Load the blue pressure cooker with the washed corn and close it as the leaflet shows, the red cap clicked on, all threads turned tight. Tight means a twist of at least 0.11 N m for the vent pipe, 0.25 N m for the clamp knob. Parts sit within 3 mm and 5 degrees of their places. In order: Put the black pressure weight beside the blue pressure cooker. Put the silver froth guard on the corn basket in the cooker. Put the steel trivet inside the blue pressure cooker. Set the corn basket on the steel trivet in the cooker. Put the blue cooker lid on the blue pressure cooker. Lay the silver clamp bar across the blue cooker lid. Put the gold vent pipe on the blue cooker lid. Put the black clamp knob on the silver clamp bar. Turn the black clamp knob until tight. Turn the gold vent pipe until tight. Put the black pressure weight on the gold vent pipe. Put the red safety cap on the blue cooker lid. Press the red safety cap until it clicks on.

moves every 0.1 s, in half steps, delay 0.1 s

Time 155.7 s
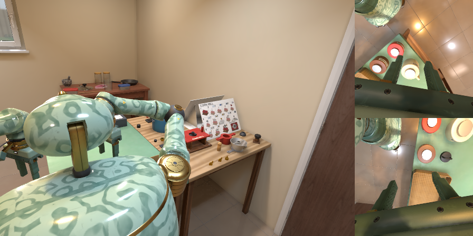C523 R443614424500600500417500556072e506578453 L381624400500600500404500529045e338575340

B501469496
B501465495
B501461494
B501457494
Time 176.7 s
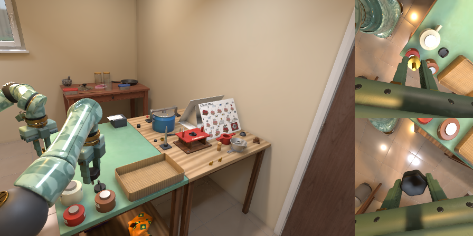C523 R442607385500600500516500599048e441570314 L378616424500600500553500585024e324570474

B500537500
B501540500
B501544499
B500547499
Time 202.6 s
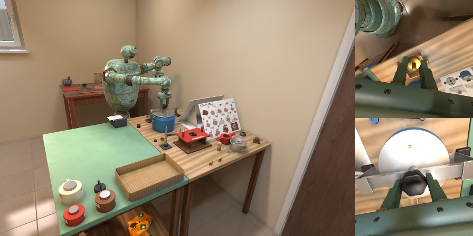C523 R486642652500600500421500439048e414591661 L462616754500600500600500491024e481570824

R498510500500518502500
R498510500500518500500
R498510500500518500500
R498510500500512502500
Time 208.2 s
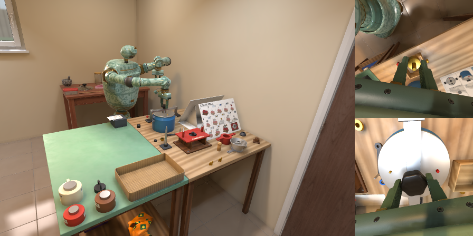C523 R486642652501600500430501572048e414594660 L462616754500600500600500491024e481570824

hold
R498506500500546502500
R498504500500592502500
R498504500502606502500
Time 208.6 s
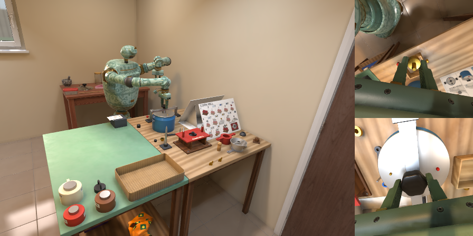C523 R486642652501600500443501582048e414594660 L462616754500600500600500491024e481570824

R498502500502606500500
R498500500502606500500e502518504
R498498500502600500500
R498498500502564500500
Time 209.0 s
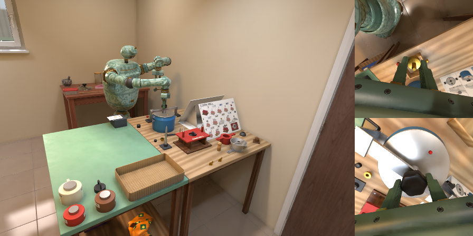C523 R486642652500600499519501598048e414597661 L462616754500600500600500491024e481569824

hold
hold
hold
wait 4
R496498500502500500514
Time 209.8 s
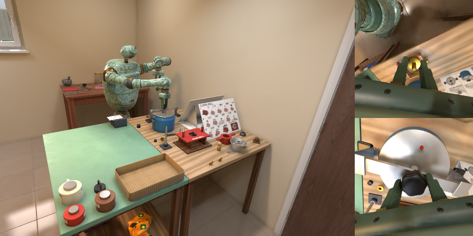C523 R486642652500600499545501589048e415598661 L462616754500600500600500491024e481569824

hold
R498498500
hold
R500498502500474500500
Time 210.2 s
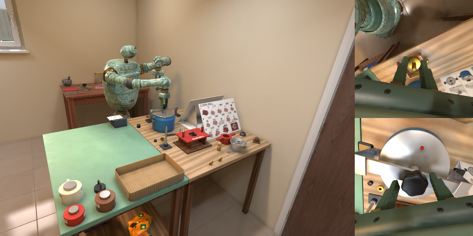C523 R486642652500600500545500589062e414598661 L462616754500600500600500491024e481569824

R500498502500428500500
R498500500500398500500
R498500500500390500500
R498498500500388500500
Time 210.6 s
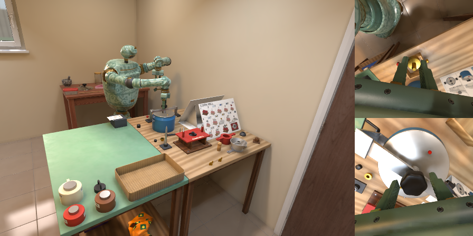C523 R486642652500600500500500600062e414596661 L462616754500600500600500491024e481569824

R498498500500386500500
R498500500500386498500
R500500500500388498500
R500498500500388500500
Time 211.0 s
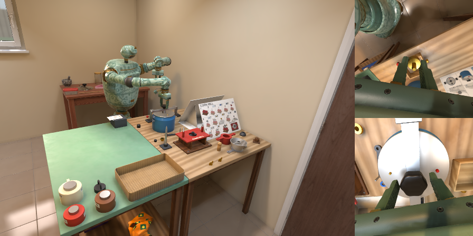C523 R486642652500600500432500573062e414594660 L462616754500600500600500491024e481569824

R498498502500388500500
R498498502500386500500
R498498500500386500500
R500500500500386498500
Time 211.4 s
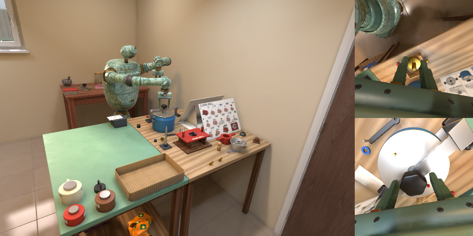C523 R486642652500600500400500496062e414592660 L462616754500600500600500491024e481569824

R500500500500388498500
R498498500500388500500
R498498500500388500500
R500500500500388498500
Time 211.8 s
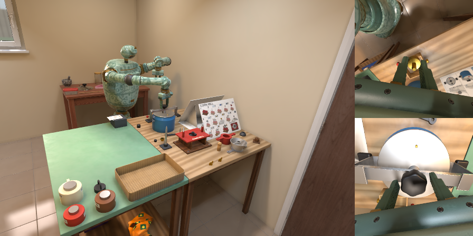C523 R486642652500600500447500415062e414590661 L462616754500600500600500491024e481569824

R500498500500386498500
R498498500500386500500
R498498502500388500500
R500498502500388500500
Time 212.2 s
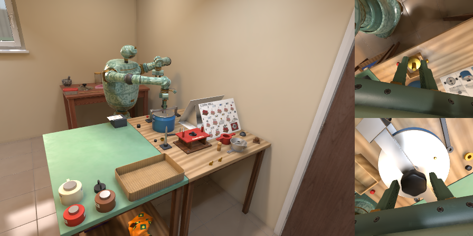C523 R486642652500600500531500405062e414588661 L462616754500600500600500491024e481569824

R500500500500386500500e502502502
R498500500500412500500
R498500500502458500500
hold
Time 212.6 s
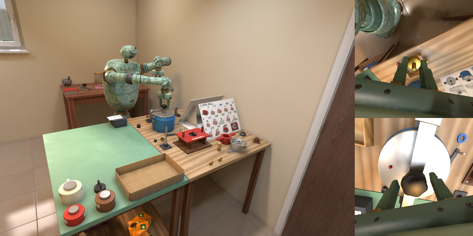C523 R486642652500600500589500455062e414588661 L462616754500600500600500491024e481570824

hold
hold
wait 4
R500498502500500500460
R500498502500500500460
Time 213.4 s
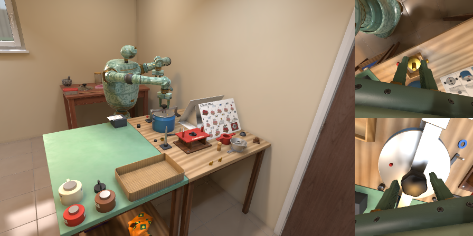C523 R486642652500600500591500459062e414588661 L462616754500600500600500491024e481570824

R498500500498500500460
R498500500498500500490
R498500500500526500490
R498502500500572500490
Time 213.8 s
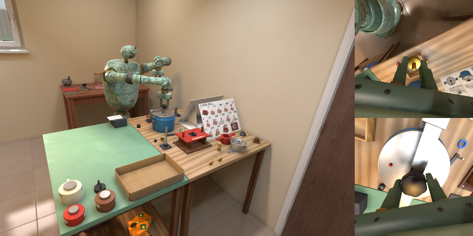C523 R486642652499600500591500459048e414588661 L462616754500600500600500491024e481570824

R498504500500602500500
R498504500500610500500
R498504500500612500500
R498504500500612500500
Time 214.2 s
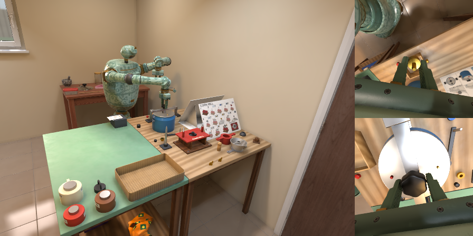C523 R486642652500600500546500411048e414589661 L462616754500600500600500491024e481570824

R498504500500612502500
R498504502500614502500
R498504502500614502500
R498504502500612502500
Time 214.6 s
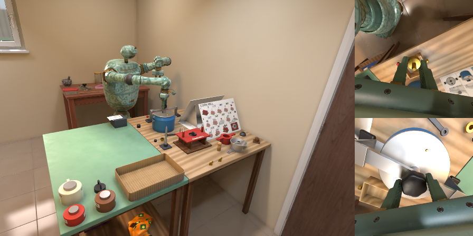C523 R486642652500600500463500407048e414590661 L462616754500600500600500491024e481570824

R498504502500612500500e500516496
R498504502500612502500
R498504502500612502500
R498504502500612502500
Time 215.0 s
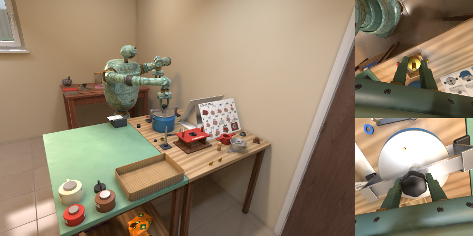C523 R486642652500600500406500466048e414592660 L462616754500600500600500491024e481570824

R498504502500612502500
R500504502500614502500
R500504502502614502500
R500504502502612502500
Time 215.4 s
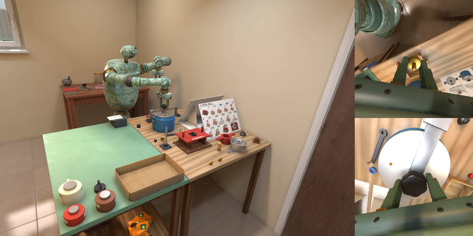C523 R486642652500600499413501549048e414593660 L462616754500600500600500491024e481570824

R498504500502612502500
R498504500502612502500
R498502500502612500500
R498500500502612500500e502516502
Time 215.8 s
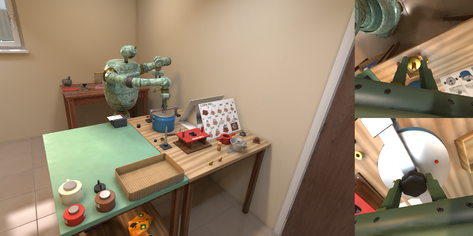C523 R486642652500600499479501598048e414595660 L462616754500600500600500491024e481570824

R498498500502588500500
R500498500502544500500
hold
hold
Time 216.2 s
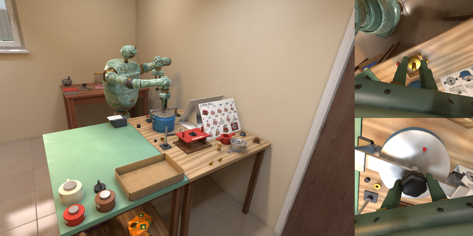C523 R486642652500600499539501592048e415597661 L462616754500600500600500491024e481569824

R498498500502500500514
hold
hold
hold
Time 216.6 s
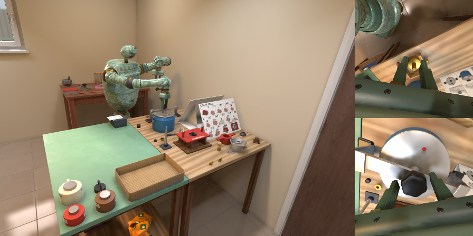C523 R486642652500600500539500592062e415597661 L462616754500600500600500491024e481569824

R500500500500492500500
R500500500500452500500
R498498502500408500500
R498498502500390498500
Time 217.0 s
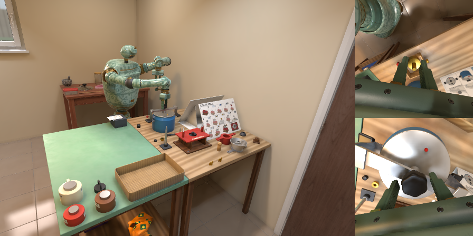C523 R486642652500600500532500595062e415597661 L462616754500600500600500491024e481569824

R498498500500388498500
R498498500500386500500
R500498500500386500500
R500498500500386500500
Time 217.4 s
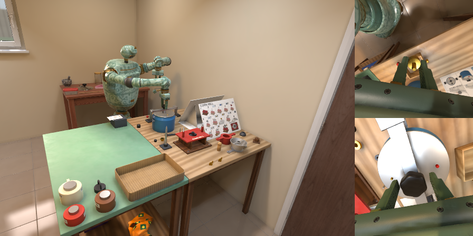C523 R486642652500600500443500582062e414594660 L462616754500600500600500491024e481569824

R498500500500388500500
R498500502500388500500
R498498502500386498500
R500498500500386498500
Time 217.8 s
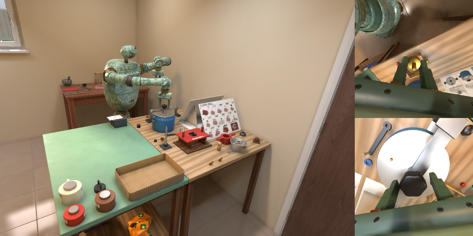C523 R486642652500600500400500510062e414592661 L462616754500600500600500491024e481569824

R500498500500388500500
R498498500500388500500
R498498500500386498500
R498500500500386498500
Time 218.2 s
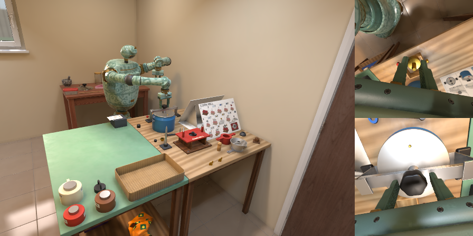C523 R486642652500600500428500431062e414590661 L462616754500600500600500491024e481569824

R498500500500388500500
R500498500500388500500e502500502
R500498502500386500500
R498500500500386500500
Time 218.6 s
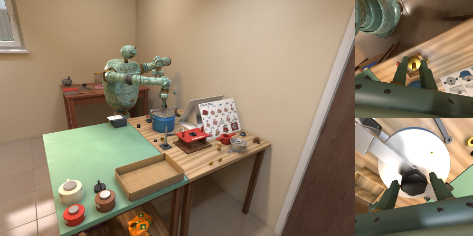C523 R486642652500600500506500400062e414589661 L462616754500600500600500491024e481570824

R500498500500388498500
R498498500500388498500
R498498500500394500500
R500498500500434500500
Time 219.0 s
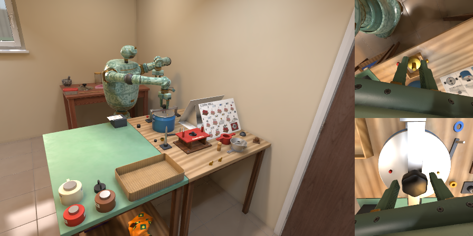C523 R486642652500600500580499440062e414588660 L462616754500600500600500491024e481570824

R500498502500478500500
hold
hold
R498500500500500500460
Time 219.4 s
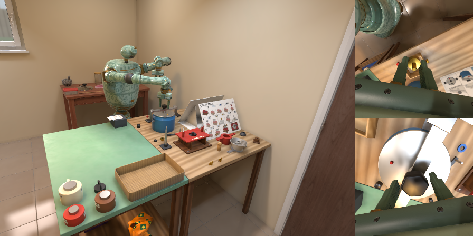C523 R486642652500600500594500466062e414588661 L462616754500600500600500491024e481570824

R498500500500500500460
R498498500500502500460
R498498500500502500490
R500498500500508500490
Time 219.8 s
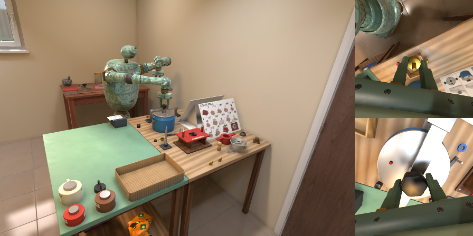C523 R486642652500600500594500465048e414588661 L462616754500600500600500491024e481570824

R500500500500548500490
R498504500500590500500
R498504500500610500500
R498504500500612502500
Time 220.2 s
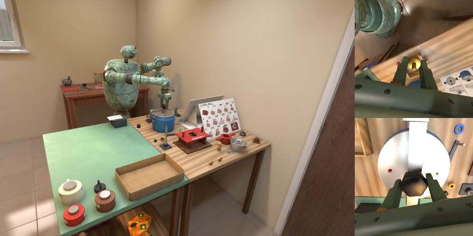C523 R486642652500600500569499427048e414588661 L462616754500600500600500491024e481570824

R498504500500612502500
R498504500500614500500
R498504500502614500500
R498504500502612500500e498516496
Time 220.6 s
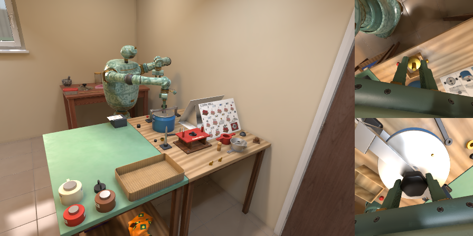C523 R486642652500600499489499401048e414589661 L462616754500600500600500491024e481570824

R498504502502612500500
R498504502502614500500
R498504502502614500500
R498504502502612500500
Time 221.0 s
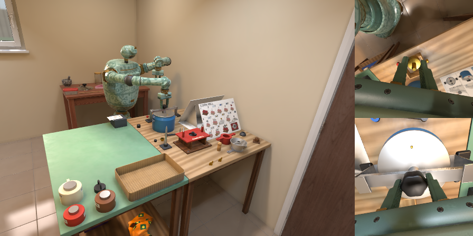C523 R486642652500600499417500444048e414591660 L462616754500600500600500491024e481570824

R498504502502612500500
R500502502502614500500
R500502502502614500500
R500502502502612500500
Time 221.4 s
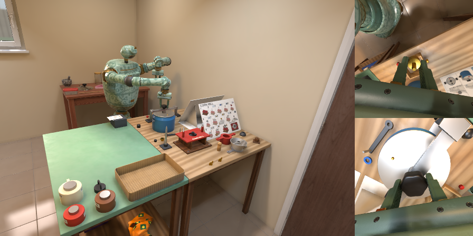C523 R486643652500600500403500526048e414593660 L462616754500600500600500491024e481570824

R500502500500612500500
R500502500500614500500
R500502500500614500500
R500502500500612500500e502518502
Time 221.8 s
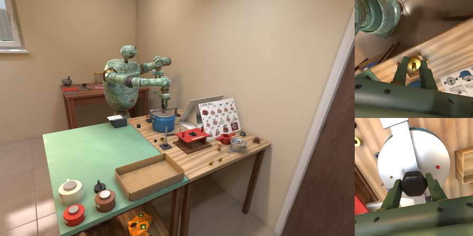C523 R486643652500600500448500585048e414594660 L462616754500600500600500491024e481570824

R500500500500612500500
R500498500502606500500
R500498500500566500500
hold
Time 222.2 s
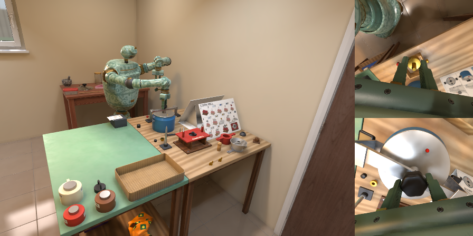C523 R486643652500600500534500594048e414597661 L462616754500600500600500491024e481570824

R498498502500504500500
hold
hold
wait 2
R498498502500500500514
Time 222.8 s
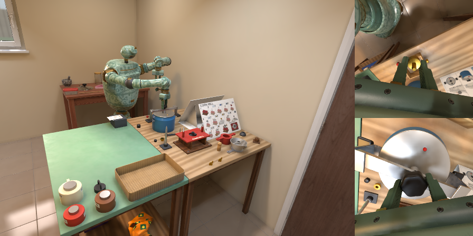C523 R486643652500600500538500592048e414597661 L462616754500600500600500491024e481570824

hold
hold
hold
R500498500500474500500
